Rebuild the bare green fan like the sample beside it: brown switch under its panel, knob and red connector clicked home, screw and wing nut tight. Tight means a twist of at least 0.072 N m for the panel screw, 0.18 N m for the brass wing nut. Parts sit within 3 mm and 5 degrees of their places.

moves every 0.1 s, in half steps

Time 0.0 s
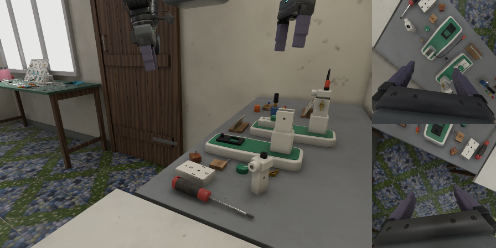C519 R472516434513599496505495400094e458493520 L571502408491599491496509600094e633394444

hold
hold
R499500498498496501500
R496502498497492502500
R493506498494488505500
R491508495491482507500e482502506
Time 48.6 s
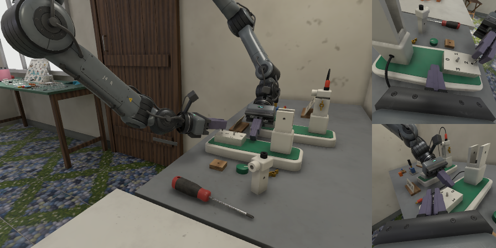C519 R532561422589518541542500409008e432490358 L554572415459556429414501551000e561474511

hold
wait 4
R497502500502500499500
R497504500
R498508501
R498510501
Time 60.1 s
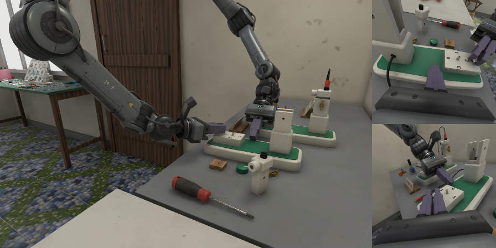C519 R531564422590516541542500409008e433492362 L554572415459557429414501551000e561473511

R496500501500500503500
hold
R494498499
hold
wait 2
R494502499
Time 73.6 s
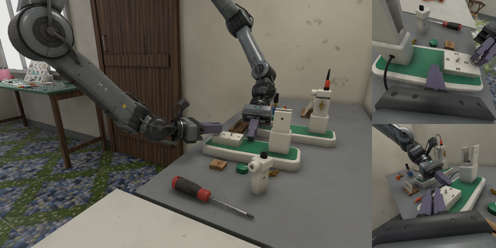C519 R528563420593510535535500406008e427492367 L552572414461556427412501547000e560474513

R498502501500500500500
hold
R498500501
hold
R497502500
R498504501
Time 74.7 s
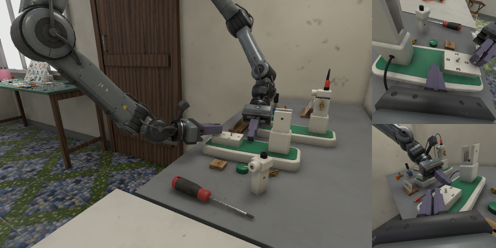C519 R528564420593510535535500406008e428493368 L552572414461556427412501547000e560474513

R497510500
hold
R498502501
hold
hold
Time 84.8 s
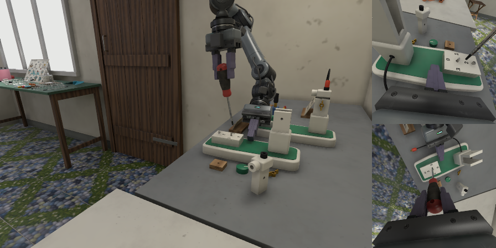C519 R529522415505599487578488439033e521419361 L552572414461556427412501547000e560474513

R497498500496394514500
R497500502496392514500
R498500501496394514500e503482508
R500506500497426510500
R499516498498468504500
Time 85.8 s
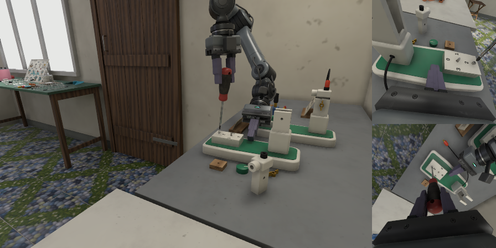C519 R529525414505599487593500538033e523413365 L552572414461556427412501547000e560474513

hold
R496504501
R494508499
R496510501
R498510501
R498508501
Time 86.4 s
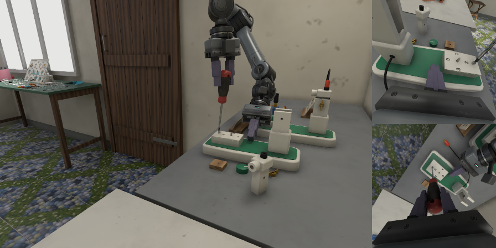C519 R529528414505599487593500538033e523415365 L552572414461556427412501547000e560475513

R497508500
R497510500
R498500501 L498500501500500500500
L497500502
R497500502
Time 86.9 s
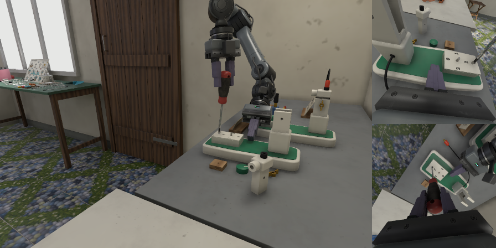C519 R529528414506599486593500538033e523415365 L552571414462556427412501547000e560475514

hold
hold
hold
R497502500501500502500
R498502501
R497502505504500502500
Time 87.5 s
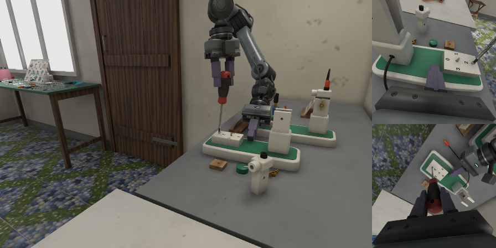C519 R529528414506599487593499537033e523415365 L552571414462557427412501547000e560474513

R495502509507500505500
R494500512509500505500
R494500515512500506500
R492500516513500507500
R492500516513500507500
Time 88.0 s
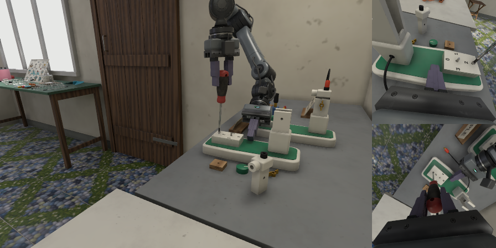C519 R528528417503600494593500537033e522416361 L552571414462557427412501547000e560474513

R493500511511500504500
R493502508508500504500
hold
R498502501
hold
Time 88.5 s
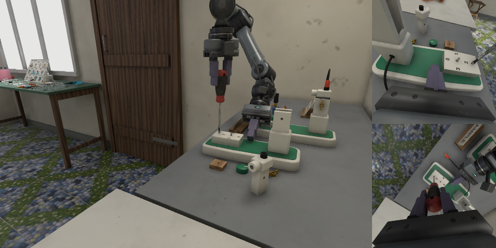C519 R527527419500600501593500537032e520417358 L552571414462557427412501547000e560474513

hold
L500502500
L500504500
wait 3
R498502501498500501490 L498506501
R497502500498502501490
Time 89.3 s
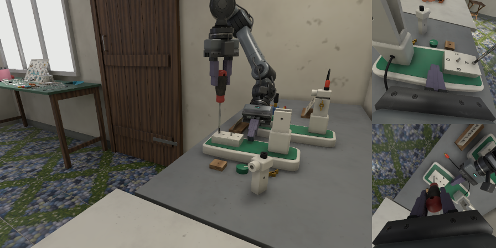C519 R527527419500600500593500537032e520417358 L552571414461556427412501547000e560475513

R497504500498516501490
R498506501498534501500
R499506498500562503500 L498508504
R502506499500588503500
R498506501498598501500 L497506502
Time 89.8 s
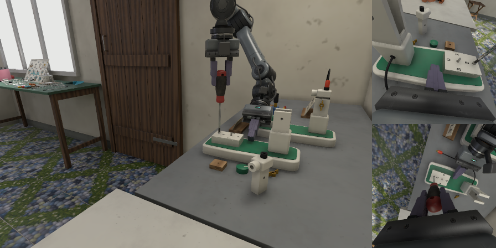C519 R527528420500600500600500493032e519421357 L552571414461556427412501547000e560475513

R498504501498600501500
R498504497500602500500
R499504498500602500500 L498508504
R498504497500600500500
R498504497500600500500e496510498 L498508504
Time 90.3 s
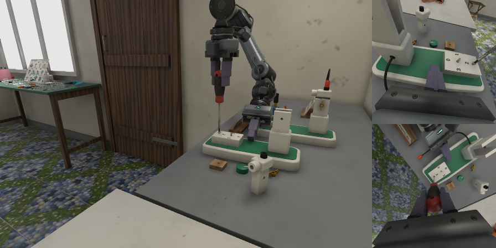C519 R527528420500600500553500415032e516429354 L552571414461556427412501547000e560475513

R500504500498602501500e502498503
R500504500498602501500e501502502
R499504498498600501500e502496503
R499504498498600501500
R499504498498602501500e500502500
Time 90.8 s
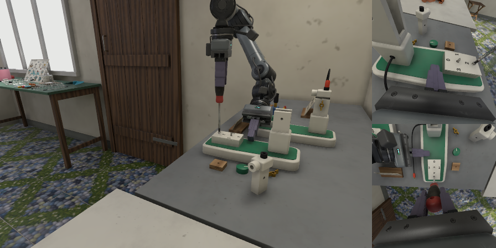C519 R527528420500600500461500408032e516429354 L552571414461556427412501547000e560475513

R499504498498602501500e502498503
R499504498498600501500
R499504498498600501500e501500502
R496504495500602500500e500496500 L498506504
R499504498498602501500e502496503
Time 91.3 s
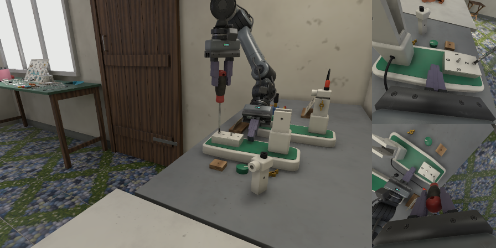C519 R527528419500600501402500478032e516429353 L552571414461556427412501547000e560475513

R498504497498600501500e502500506
R498504497498600501500 L498508504
R498504497498602501500e501498502
R496504498498602501500e504494505
R496504498498600501500e503498508
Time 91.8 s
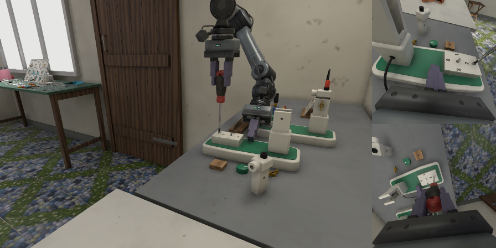C519 R527528419500600501426500567032e516429353 L552571414461556427412501547000e560475513

R496502498498594501500e503498508
R497496500498558501500
R497490500
R497490500498488501500
R500494500500472500500
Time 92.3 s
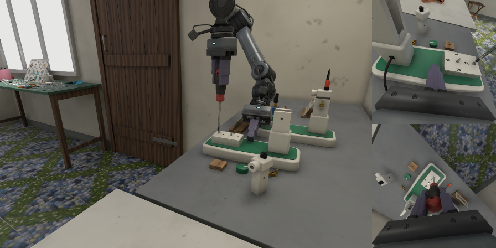C519 R527527419500600500458500591032e517428353 L552571414461556426412501547000e560475513

R500498500500480500500
R500500500 L498506504
hold
L500508503
L500508503
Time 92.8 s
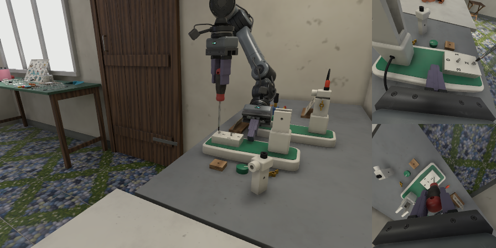C519 R527526419500600500450500587032e517427354 L552571414461556427412501547000e560475513

hold
hold
R500500500
R502500499
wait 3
R498500501500454500500e505484503
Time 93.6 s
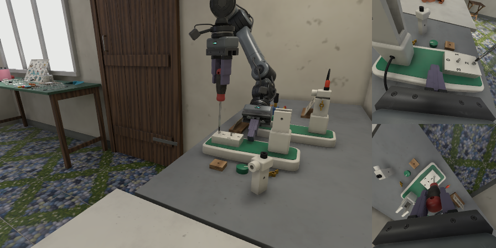C519 R527526419500600500450500587032e517427354 L552571414461556426412501547000e560475513

R503500500501410502500
R503500500501396502500e511468514
R500500500500394500500
R497498502500394500500
R498500504500394500500e511468517
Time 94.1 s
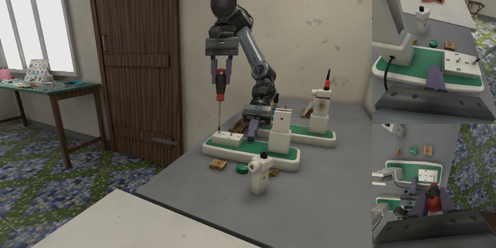C519 R527526419499600500401499511032e520419357 L552571414461556426412501547000e560475513

R499500498502394499500
R502500499501394502500
R502500499501394502500e509468521
R500498503500396500500
R497498500502396499500
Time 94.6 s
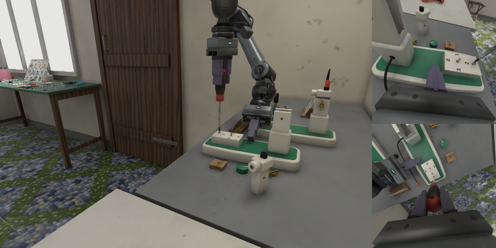C519 R527526419499600500437499422032e522410362 L552571414461556426412501547000e560475513

R497500502500394500500e502492506
R498500501500394500500
R501500502501394502500e500500500 L498506504
R502498499501394502500e500498500
R496500498502394499500e500502500
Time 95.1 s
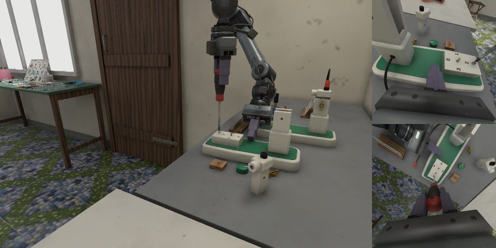C519 R527526419499600500532500405032e522408364 L552571414461556427412501547000e560475513

R497500500502394499500e500496500
R497500502500394500500e499504496
R498500501500394500500 L499508506
R502500499501394502500e500496500
R502500499501394502500e500498500
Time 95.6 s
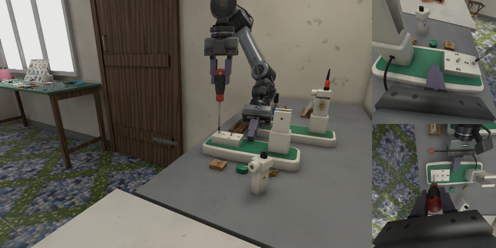C519 R527526419500600500594500467032e523408364 L552571414461556427412501547000e560475513

R498500501500398500500e499506496
R498502501500422500500
R496502501500452500500
R500500500500478500500
hold
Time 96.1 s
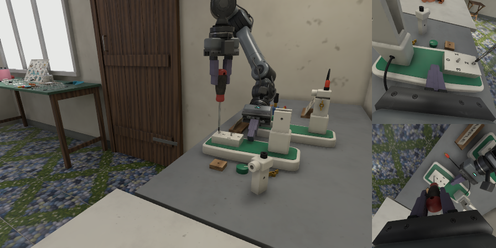C519 R527527419499600500593501537032e523408365 L552571414461556426412501547000e560475513

R500500500500498500500
hold
hold
R499504498500502500500
R500506500500504500500
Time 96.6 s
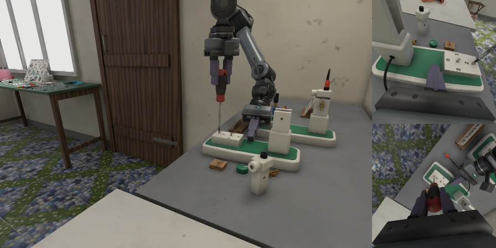C519 R527527419500600500593501537032e523408365 L552571414461556426412501547000e560475513

R498506501500516500500
R499506498500534500500
R498504497500562500500
R496504498500588500500
R500504500498600501500
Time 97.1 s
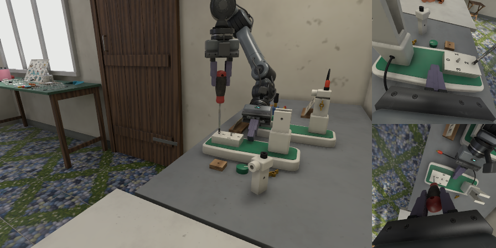C519 R527528419500600501600500502032e522413361 L552571414461556426412501547000e560475513

R498504501498602501500
R500504500498600501500
R498502497500600500500
R498502497500602500500 L500510503
R500502500498602501500e493528491
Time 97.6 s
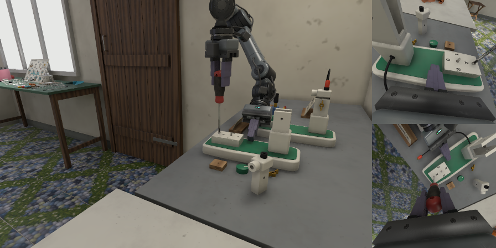C519 R527528419500600501560500420032e519422356 L552571414461556426412501547000e560475513

R500502500498600501500 L498510504
R500502500498600501500
R498502497500600500500
R498502497500600500500e491522492
R499502498498600501500e502502506 L498508504
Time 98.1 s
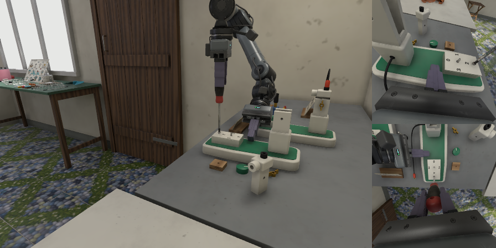C519 R527528419500600501460501408032e516429353 L552571414461555426412501547000e560475513

R499502498498600501500e502502506
R499502498498600501500e500506503
R499502498498600501500e502498503
R499502498498600501500
R499502498498600501500e501504504
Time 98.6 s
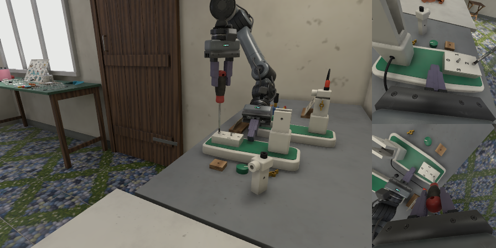C519 R527528419500600500402500479032e516430353 L552571414461556426412501547000e560475513

R499502498498600501500e504494505
R499502498498600501500e502498503 L498506504
R499502498498600501500e502496503
R499502498498600501500e501502504 L498508504
R497502500498600501500e501500502
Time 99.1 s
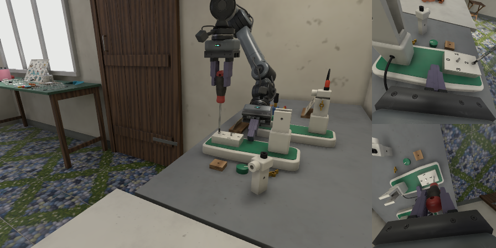C519 R527528419500600501426499568032e516429353 L552571414461556427412501547000e560475513

R496500501497592500500e504494502
R499494498498558501500 L498510504
R499488498498518501500
R497490500500488500500 L500508503
R498496504500466500500
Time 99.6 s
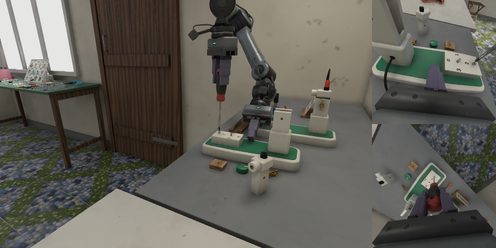C519 R527526419500600500459500591032e516428353 L552571414461556426412501547000e560475513

R500498500500434500500
R501500502500408500500e510472510
R500500500500398500500 L498508504
R500500503500394500500
R500500503500394500500
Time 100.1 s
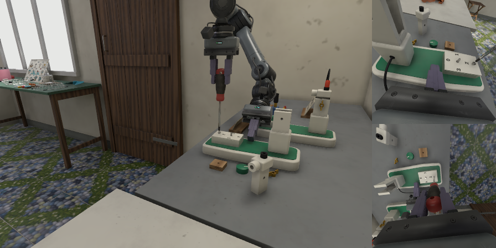C519 R527526419500600500405500531032e519422356 L552571414461556427412501547000e560475513

R500500500500394500500
R502498499501394502500
R500498500500394500500 L498510504
R500500503500394500500
R497500502500394500500e509468518
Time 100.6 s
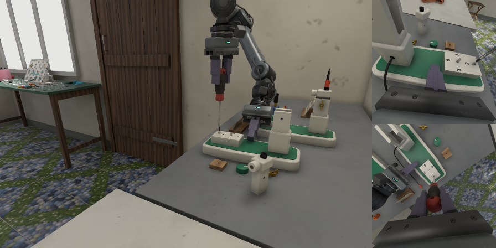C519 R527526419500600499423499437032e521415360 L552571414461556426412501547000e560475513

R496500498502394499500
R498500501500394500500e508462519
R498500501500394500500e505480516
R501498502500394500500e501494504
R500500497501396502500e499500498
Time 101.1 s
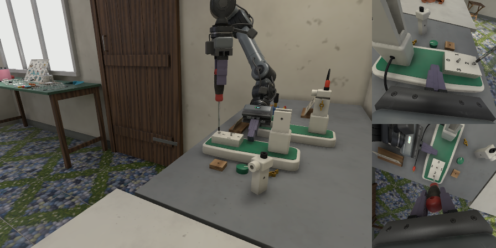C519 R527526419500600500513500401032e522409364 L552571414461555426412501547000e560475513

R499498498500396500500e500494500 L499508506
R498500501500394500500e500500500
R498500504500394500500e501498502
R498500501500394500500e500502500 L498508504
R500500500500394500500e500498500
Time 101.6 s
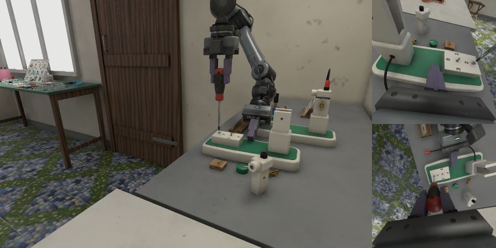C519 R527526420500600500590500457032e522408364 L552571414461556426412501547000e560475513

R497500500500394500500e500498500
R498498501500398500500e498504491
R499502498500422500500 L498506504
R499504498500452500500e500500500
R500502500500478500500 L498508504
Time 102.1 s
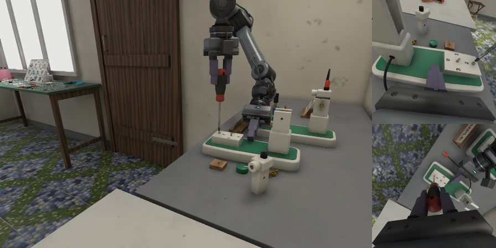C519 R527527419500600500594500534032e522408363 L552571414461556427412501547000e559474513

hold
R500500500500498500500
hold
hold
R500504500
